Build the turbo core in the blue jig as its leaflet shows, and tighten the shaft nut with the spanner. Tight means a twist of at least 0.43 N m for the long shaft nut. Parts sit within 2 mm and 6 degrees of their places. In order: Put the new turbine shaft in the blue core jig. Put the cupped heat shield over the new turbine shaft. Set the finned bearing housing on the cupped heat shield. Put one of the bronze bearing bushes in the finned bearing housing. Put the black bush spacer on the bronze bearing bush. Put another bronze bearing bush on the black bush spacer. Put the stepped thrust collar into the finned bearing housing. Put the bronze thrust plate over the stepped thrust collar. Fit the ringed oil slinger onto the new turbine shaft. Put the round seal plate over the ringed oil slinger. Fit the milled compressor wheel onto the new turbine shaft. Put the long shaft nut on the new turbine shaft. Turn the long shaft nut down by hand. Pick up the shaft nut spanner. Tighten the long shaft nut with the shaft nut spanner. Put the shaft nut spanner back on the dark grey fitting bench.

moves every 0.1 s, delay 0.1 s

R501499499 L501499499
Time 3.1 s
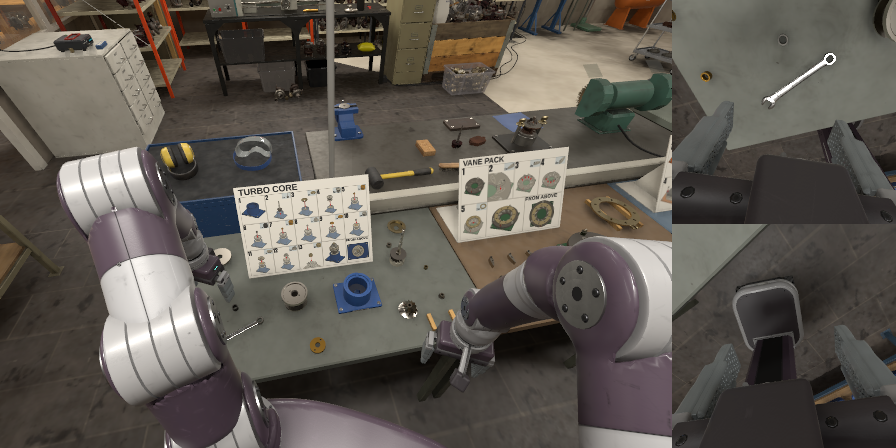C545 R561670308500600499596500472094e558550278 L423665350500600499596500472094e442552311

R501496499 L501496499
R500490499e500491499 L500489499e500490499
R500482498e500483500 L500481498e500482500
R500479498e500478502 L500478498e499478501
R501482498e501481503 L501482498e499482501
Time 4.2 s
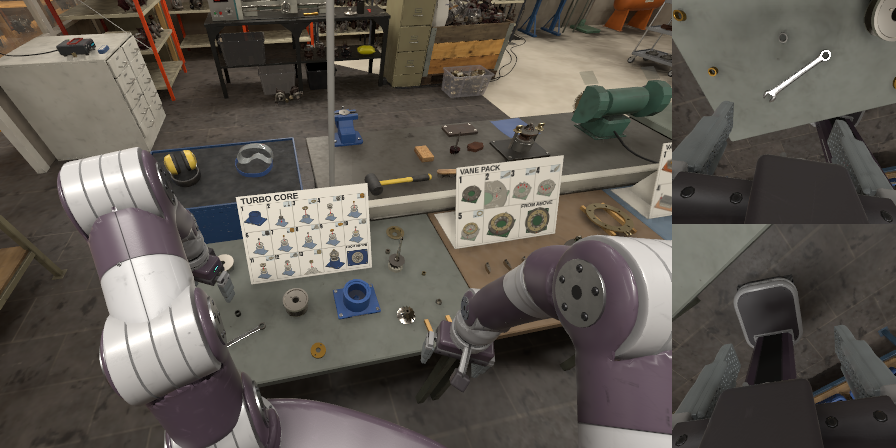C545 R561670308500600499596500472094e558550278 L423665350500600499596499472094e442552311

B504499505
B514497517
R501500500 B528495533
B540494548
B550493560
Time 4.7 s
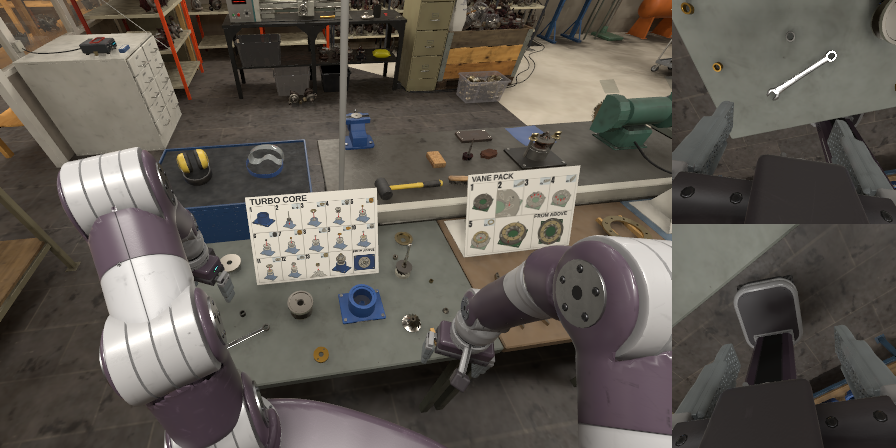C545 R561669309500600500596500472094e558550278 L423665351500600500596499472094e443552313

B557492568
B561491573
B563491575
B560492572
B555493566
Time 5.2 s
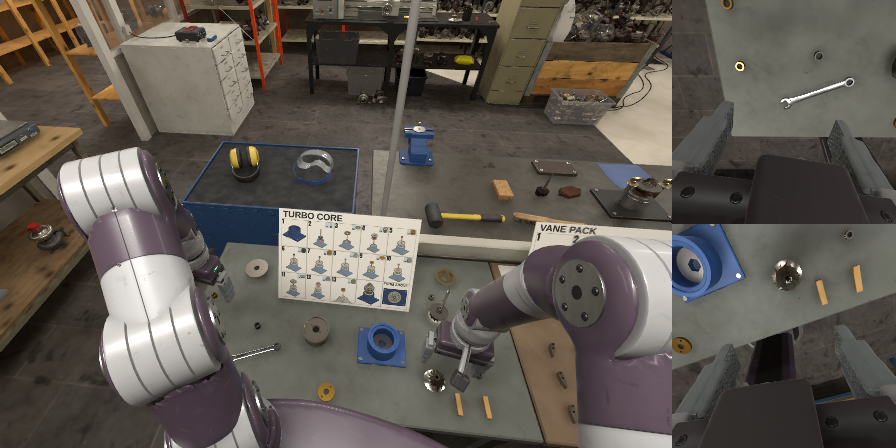C545 R561670308500600499596500472094e556550274 L422665350500600499596500472094e442552310

B546494555
B535494541
B522496526
B509498512
hold
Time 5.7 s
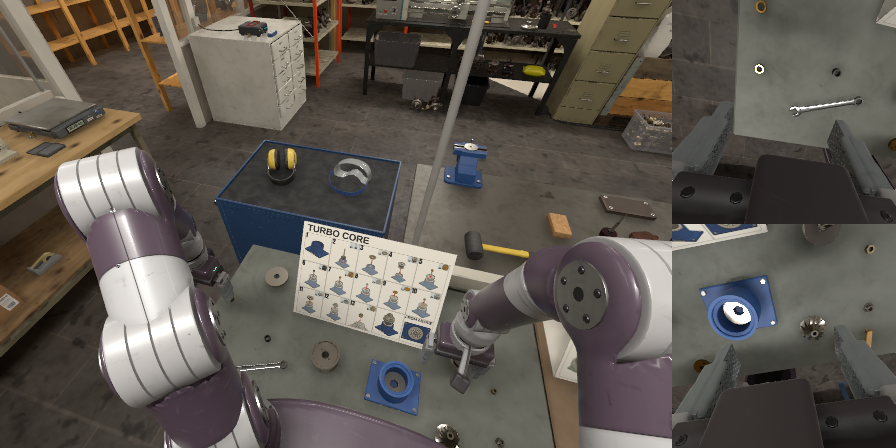C546 R561670307500600498596500472094e557549275 L422665348500600499596499472094e442552308

hold
hold
hold
hold
hold
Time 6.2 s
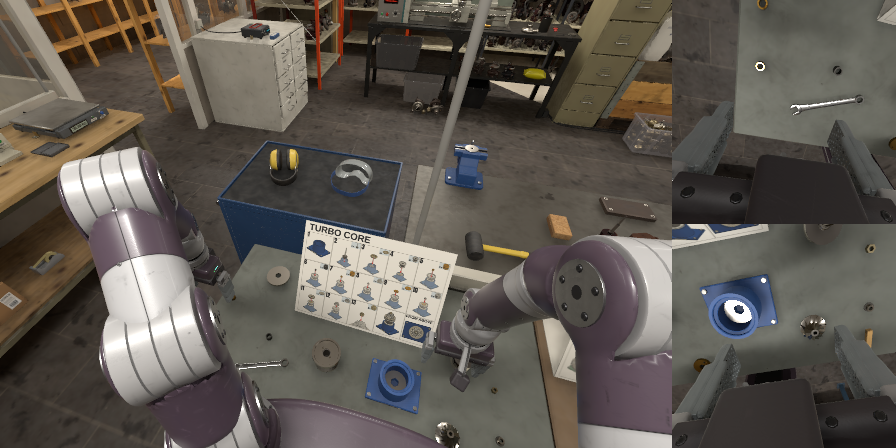C545 R561670308500600499596500472094e558550278 L423665350500600499596499472094e442552311

hold
hold
hold
R502500500500500500460
R510501507501500500460
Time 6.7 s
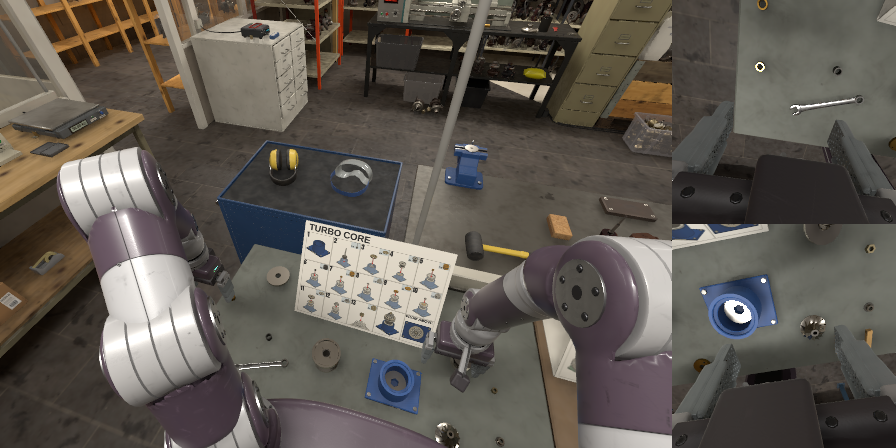C545 R561670308500600499596500472094e558550278 L423665350500600499596499472094e442552311

R519501514501500500460
R529502521501500500478
R536503527
R540504530
R541504530
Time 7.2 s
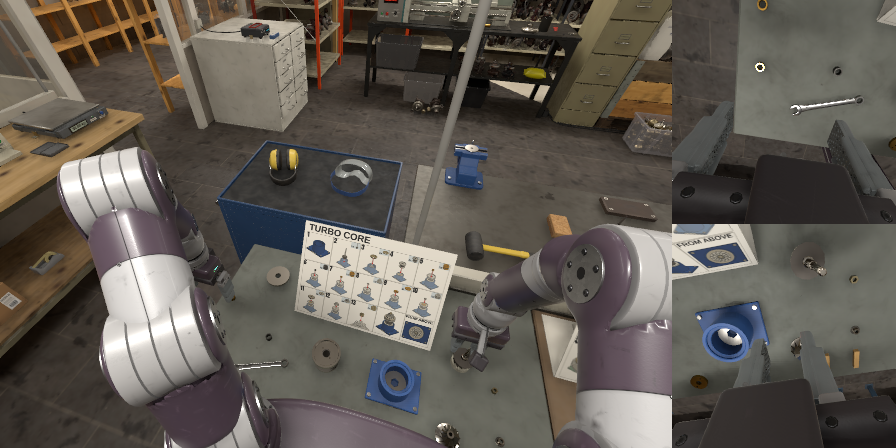C545 R574671318499600500596501471032e564553283 L423665350500600499596499472094e442552311

R534503525
R525501518
R514500509
hold
hold
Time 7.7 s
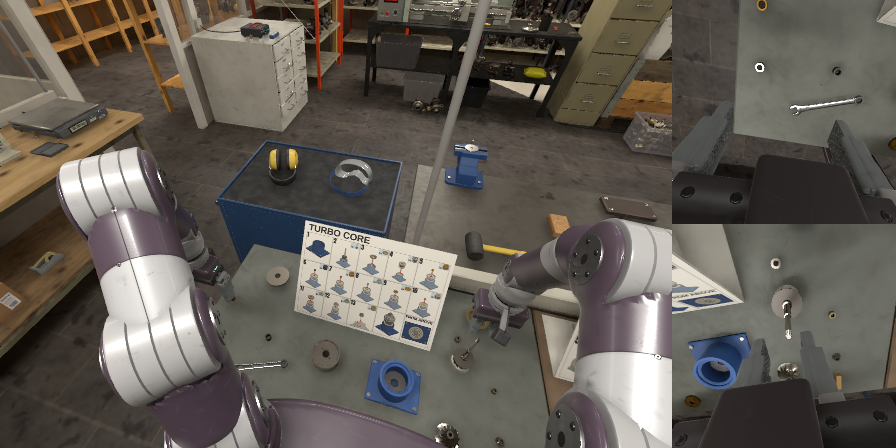C546 R586673328499600500596501472032e572558290 L422665349500600499596500472094e442552311

R500499499
hold
hold
hold
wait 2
R501507494
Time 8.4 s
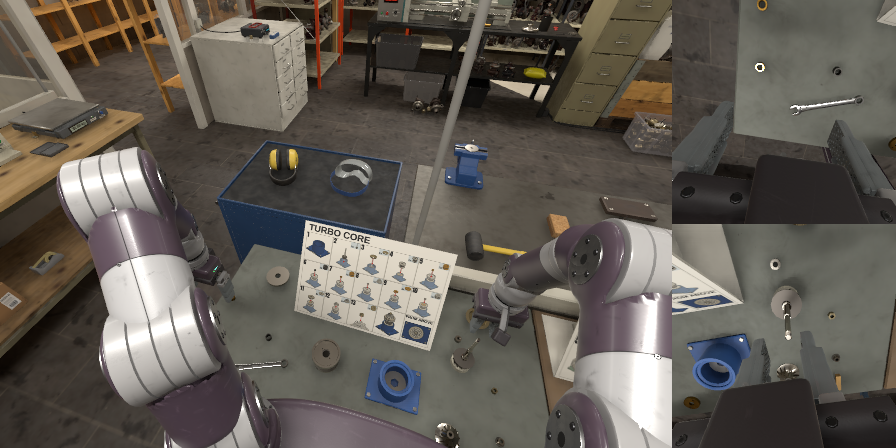C546 R586673328500600500596500472032e572559290 L423665349500600499596499472094e442552311

R502516490
R502525491
R501529496
R500528498
R500522499
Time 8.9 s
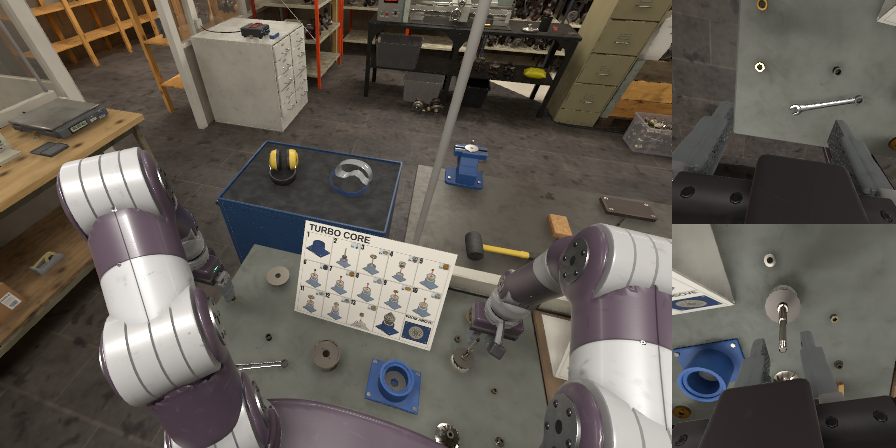C545 R587684326500600500596500472032e574564294 L423665350500600499596500472094e442552311

R500515499
R500510499
R500506498
R500503499
hold
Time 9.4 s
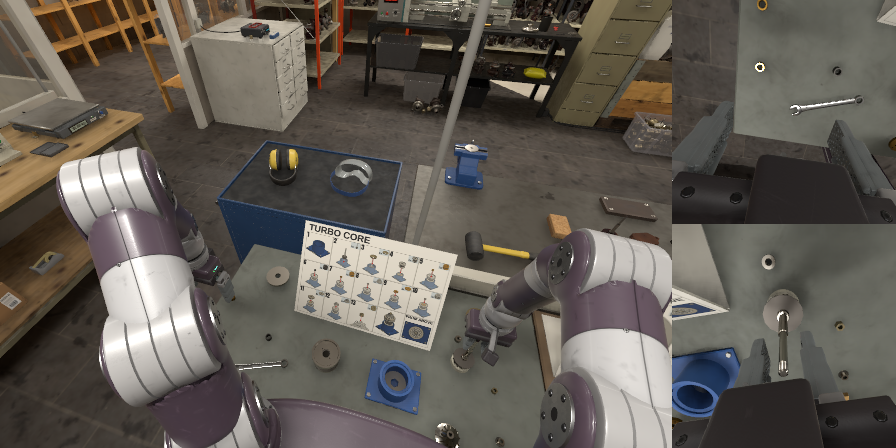C546 R587690325500600500596500472032e575570297 L423665349500600499596499472094e442552311

hold
hold
R500500499500500500468
hold
hold
hold
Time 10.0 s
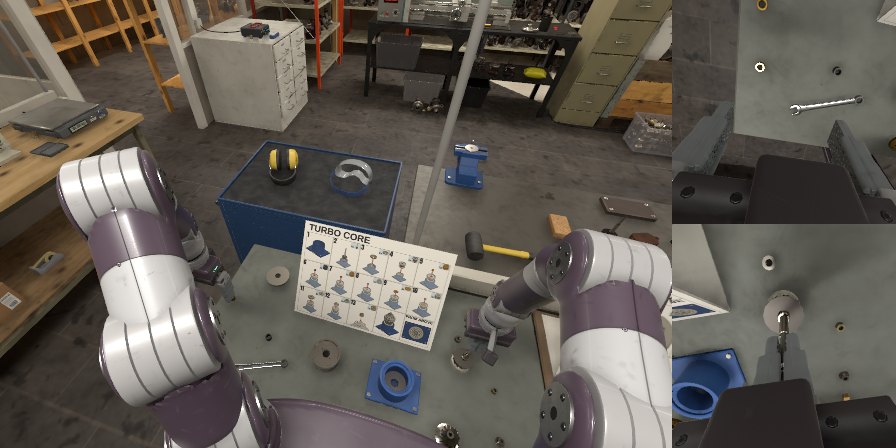C545 R587691326500600500596500472007e575570298 L423665349500600499596499472094e442552311

hold
hold
R501488498
R498476498
R488466496
R475462493
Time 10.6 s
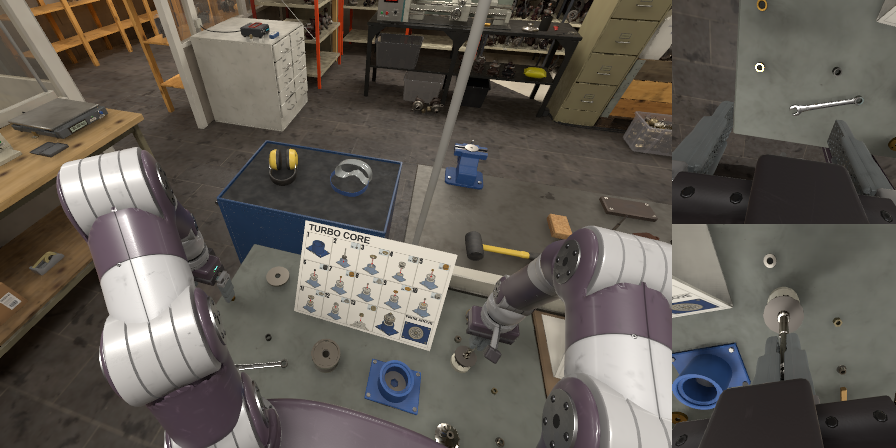C546 R586685325500600500596500472007e574567295 L422665349500600499596500472094e442552311

R464464490
R457470488
R454476487
R453479487
R451482487
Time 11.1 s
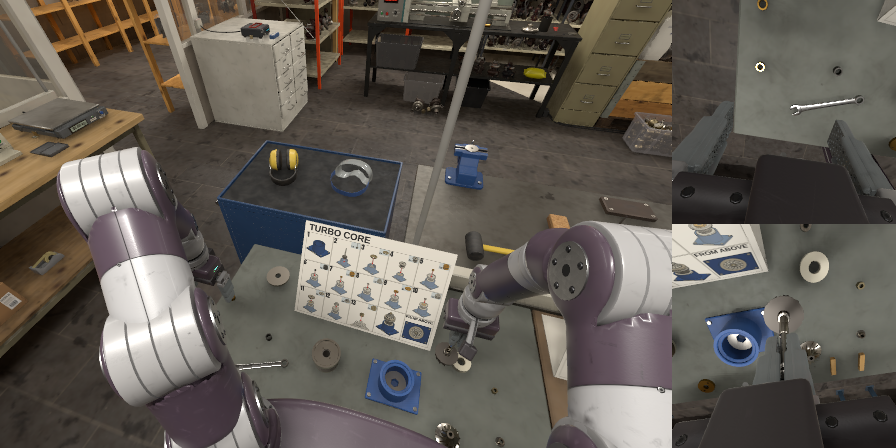C545 R566669320501600500596499471007e561553285 L423665350500600499596499472094e442552311

R450487487
R451495486
R454504487
R467514491
R482519494
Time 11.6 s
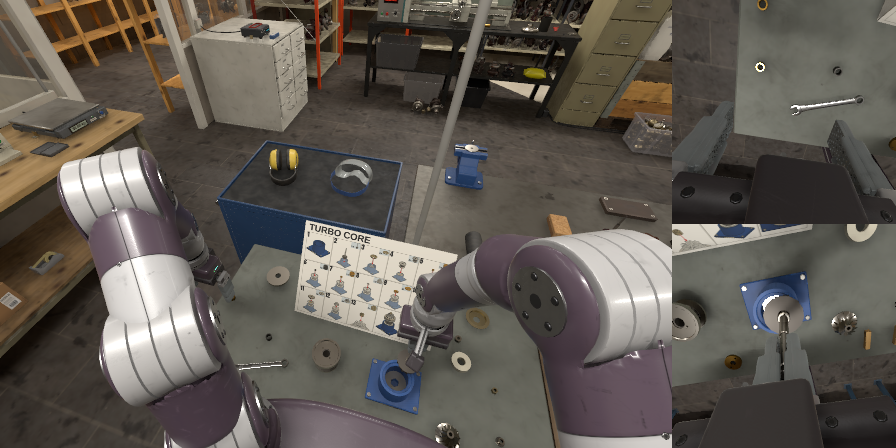C545 R544666315501600500596499472007e548549279 L423665350500600499596500472094e442552311

R494514497
hold
hold
hold
R500499498
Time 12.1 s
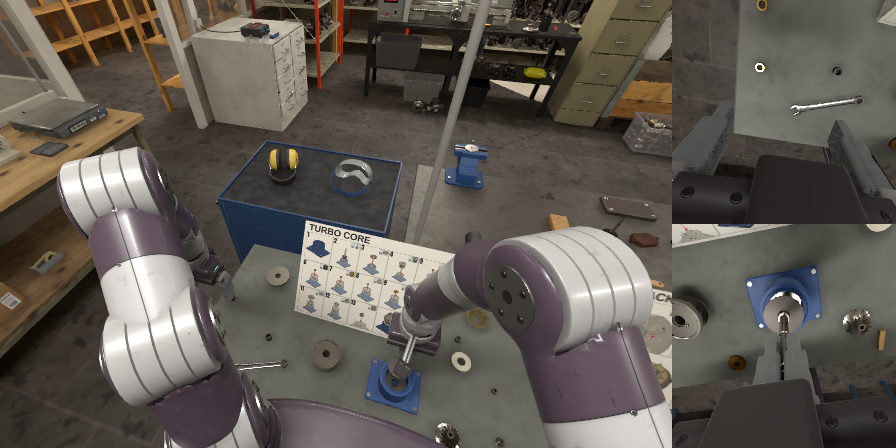C546 R539672314500600500596500472007e545552282 L423665349500600499596500472094e442552311

hold
hold
R501499498
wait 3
R501501494
R501505490
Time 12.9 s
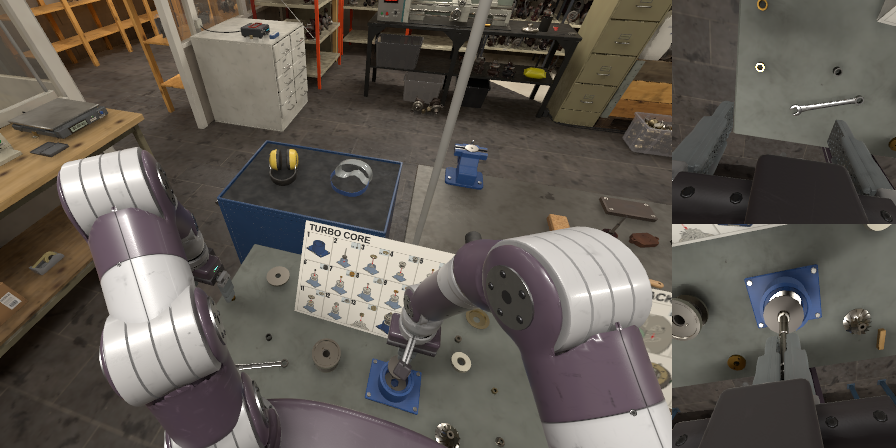C545 R539672314500600500596500472007e545553282 L423665350500600499596499472094e442552311

R501507491
R501510496
R501517498
R501522499
R501523499
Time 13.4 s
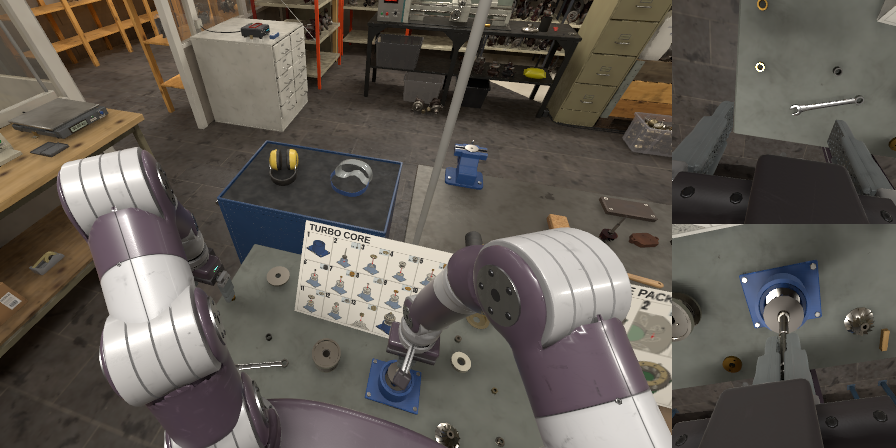C545 R539677311500600500596500472007e544556285 L423665350500600499596499472094e442552311

R501520498
R500514498
R500508498
R501505498
R501503499
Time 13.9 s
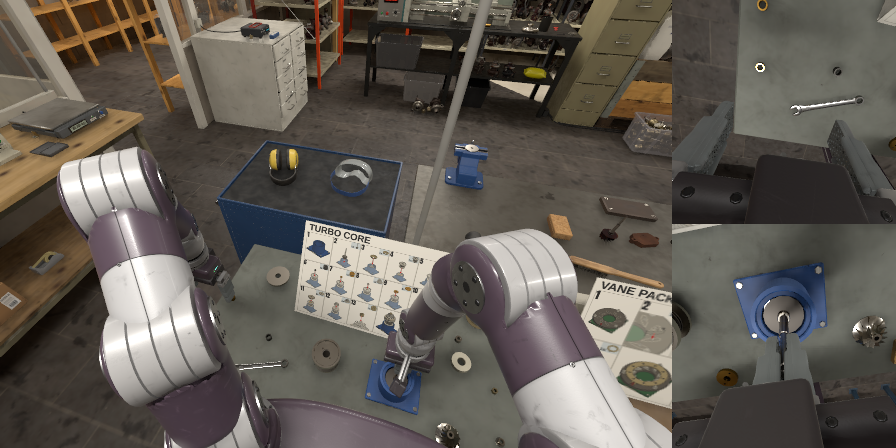C546 R539687311500600500596500472007e543563291 L423665349500600499596499472094e442552311

hold
hold
R501501498500500500525
hold
hold
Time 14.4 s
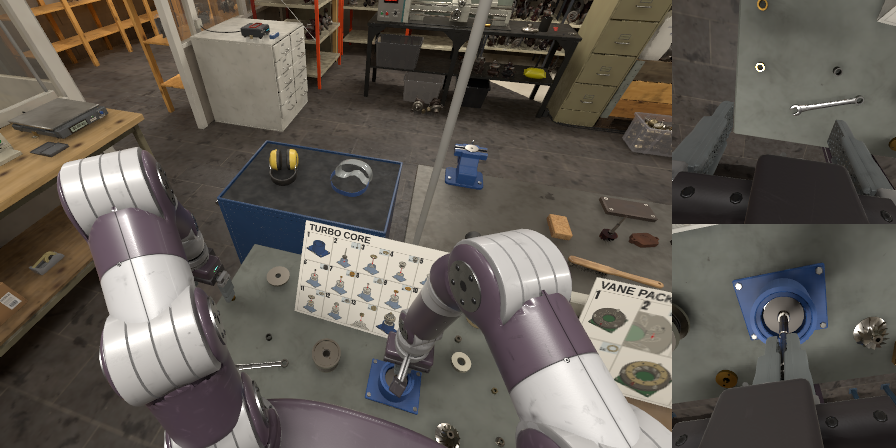C545 R539688311500600500596500472007e543564292 L423665350500600499596499472094e442552311

hold
hold
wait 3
R501498499
hold
hold
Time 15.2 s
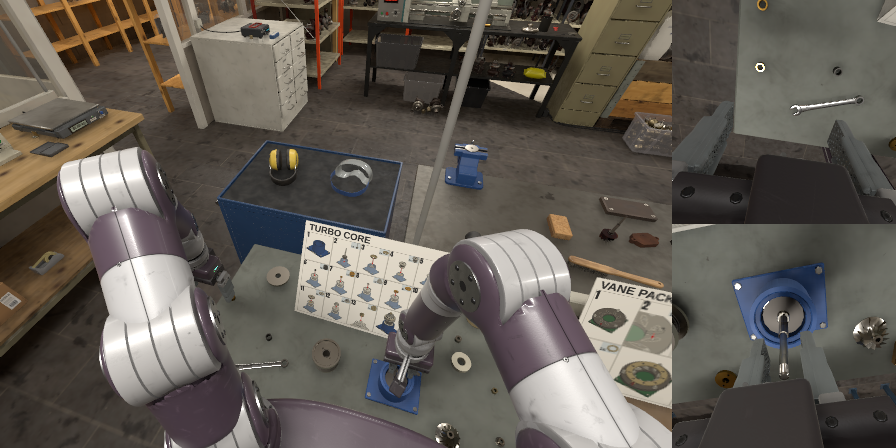C545 R539688311501600500596499472032e543564292 L423665350500600499596499472094e442552311

R501500498
hold
R501497498
R501487499
R502475499
R507464503
R514460507500500500540
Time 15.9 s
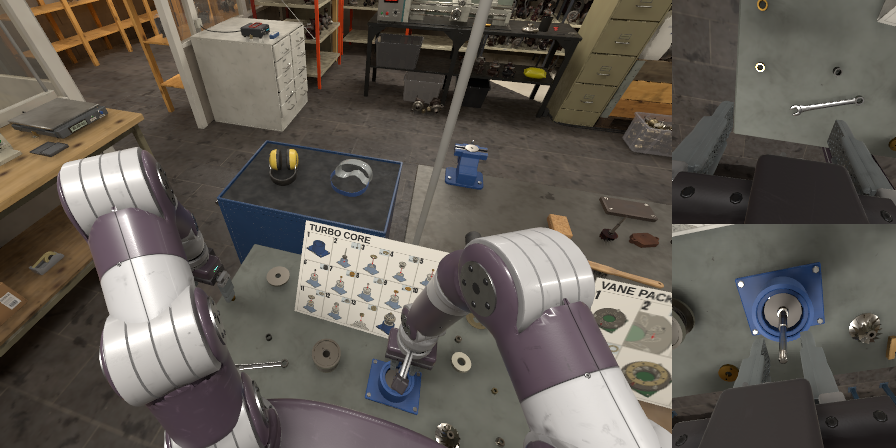C546 R539683311500600500596500472032e544560289 L423665350500600499596499472094e442552311

R527471516500500500540
R540484525500500500540
R547495530499500500516
R549499531
R548503530500500499500
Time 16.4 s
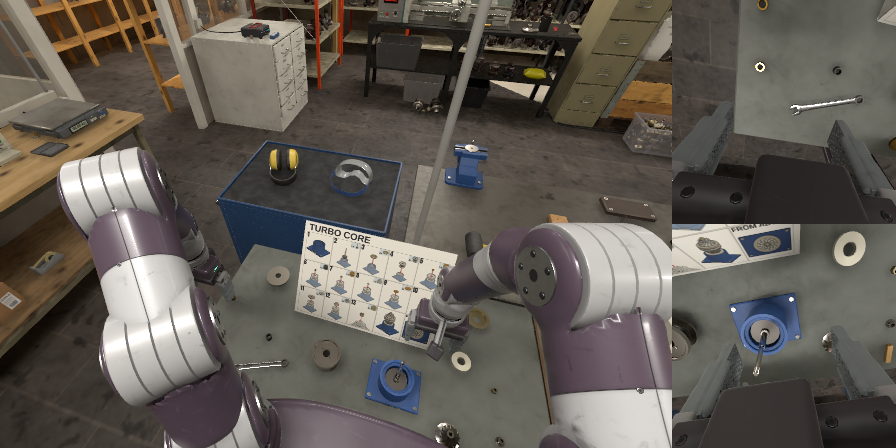C545 R556671323499600499596501472088e554553286 L423665350500600499596499472094e442552311

R547505529
R547508529
R547510529
R547513529
R546516529
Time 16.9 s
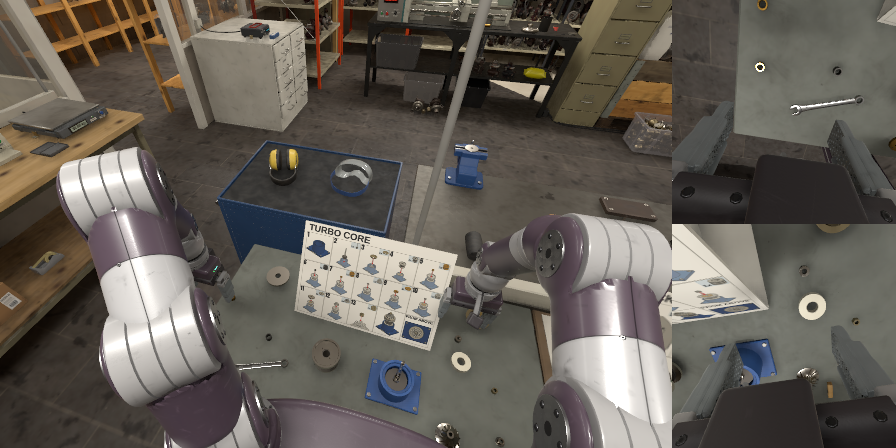C545 R580675338499600499596501472088e567562296 L423665349500600499596499472094e442552311

R545520528
R543523526
R540529524
R536534522
R530541518
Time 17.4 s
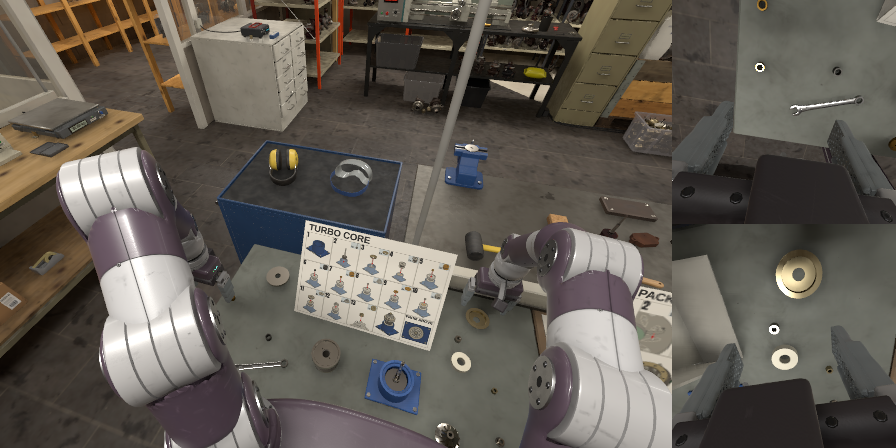C546 R599685351499600499596501472088e580579306 L422665349500600499596500472094e442552311

R523545514
R514542508
R507533504
R503519501
R501508499501500499500
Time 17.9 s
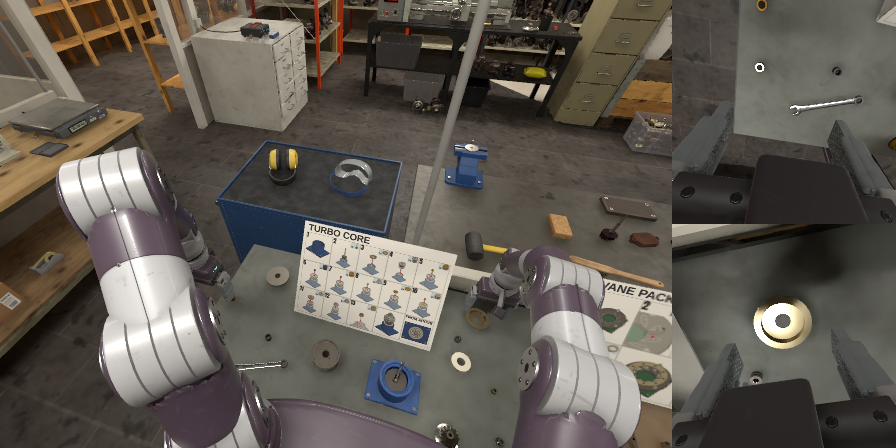C546 R609707357499600499596501472088e587601312 L422665349500600499596500472094e442552310

hold
hold
hold
hold
R499500499
hold
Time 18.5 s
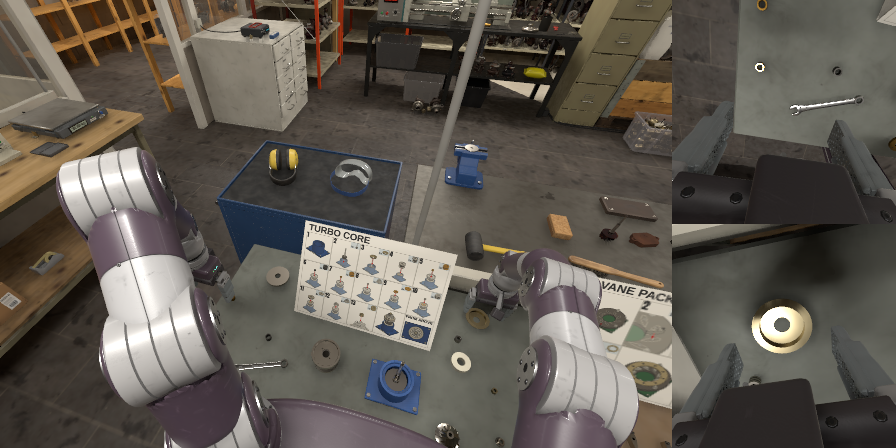C546 R609708358500600500596500472088e587603312 L422665349500600499596500472094e442552311

hold
hold
R500506500
R500514501
R500518500
R501518500
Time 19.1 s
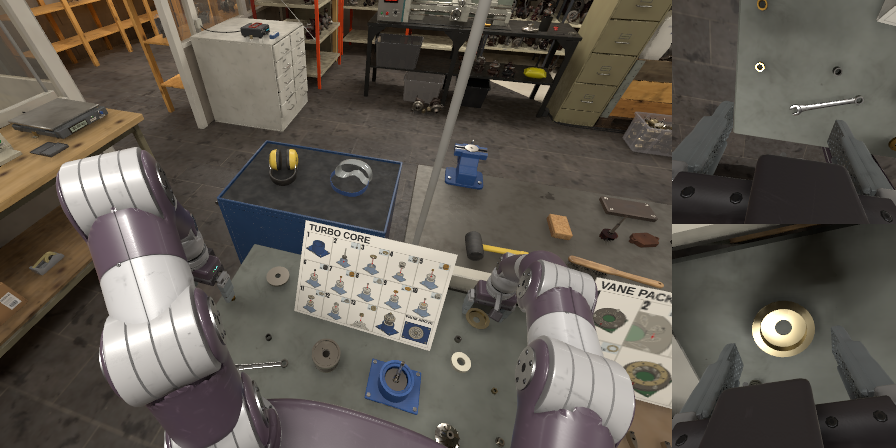C546 R609711358500600500596500472088e587606313 L422665349500600499596500472094e442552311

R500514499
R500509499
R500505499
R500503499
R500501499
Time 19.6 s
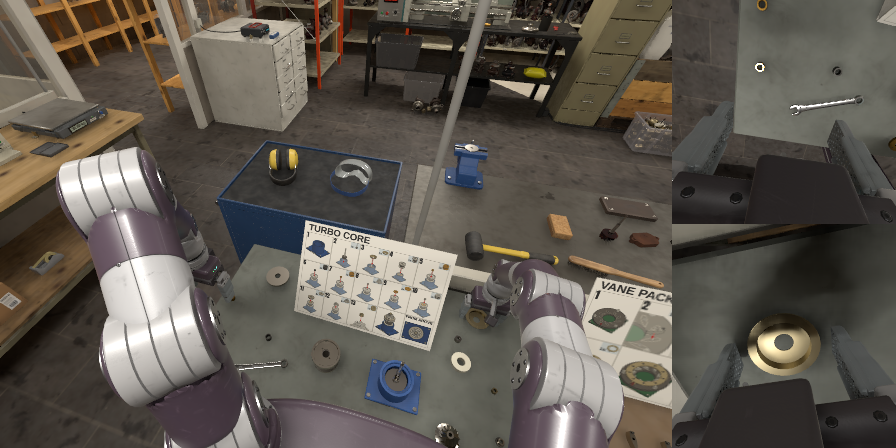C546 R609718358500600500596500472088e587612313 L422665349500600499596500472094e442552311

hold
hold
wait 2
R500499499500500500460
R500499499500500500460
R500499499500500500460
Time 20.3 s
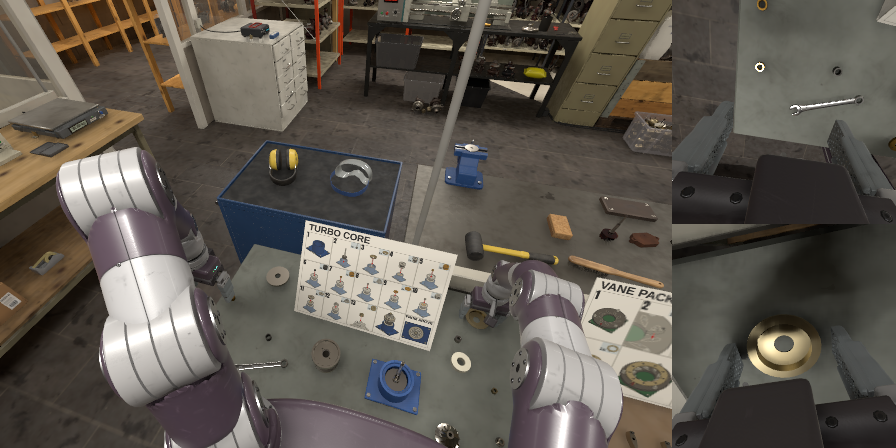C546 R609718358500600500596500472086e587612313 L422665349500600499596500472094e442552311

R500499499500500500490
R500499499500500500490
R500499499500500500490
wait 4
R499486497
R497473494
R492460486
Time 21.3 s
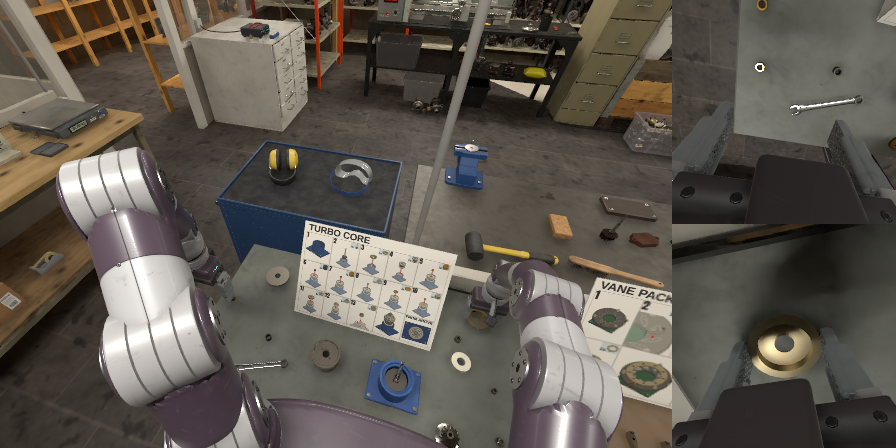C546 R609717358500600500596500472068e587611313 L422665349500600499596500472094e442552310

R486455476500500500500
R479454469
R474459465
R470464464
R467466463
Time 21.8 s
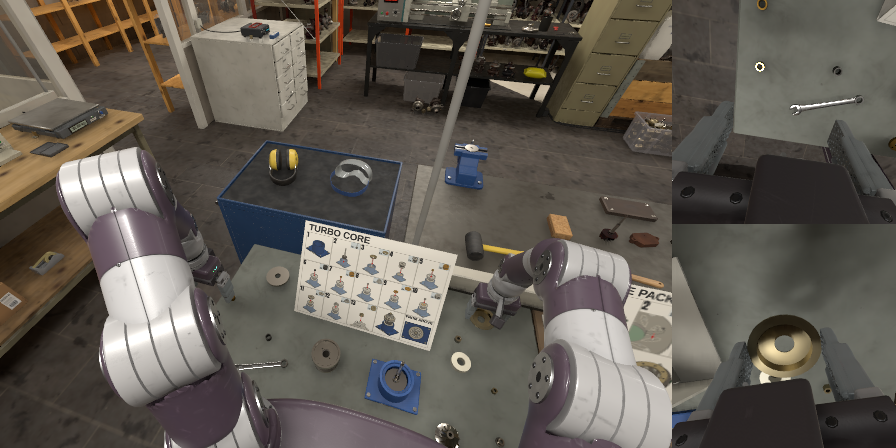C546 R601696347501600501596500472068e582584306 L422665349500600499596499472094e442552311

R464469464
R462471465
R458473466
R456474468
R455476470
